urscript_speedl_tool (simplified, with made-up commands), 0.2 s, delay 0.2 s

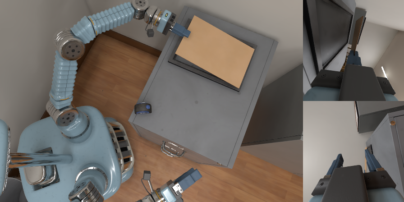R 133 789 -55, 83 0 56, 0 100 0, 70. L 136 858 496, 88 18 -44, 19 -98 -3, 2. Camera 961, -1 97 24, 100 1 0

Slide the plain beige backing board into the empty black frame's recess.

right: speedl(in_tool([0.065, -0.030, -0.067, 0.00, 0.13, 0.00]), a=5)
right: rq_move(55)
left: speedl(in_tool([0.004, -0.007, -0.007, 0.00, 0.00, 0.00]), a=5)
left: rq_move(254)
